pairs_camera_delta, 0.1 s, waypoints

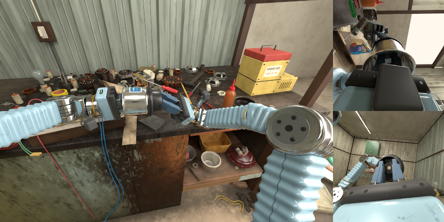R -15 -35 453, -74 -31 -60, -17 -78 60, 23. L -75 -31 446, 98 -11 13, 2 -70 -72, 21. Camera 416, 0 -82 -57

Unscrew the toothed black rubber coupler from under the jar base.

R: position x=+4 y=-1 z=-5 rotation rx=+0.1 ry=+0.5 rz=-1.2 grip=-1 | L: position x=+3 y=-1 z=-1 rotation rx=+0.2 ry=-0.7 rz=+0.1 grip=-21
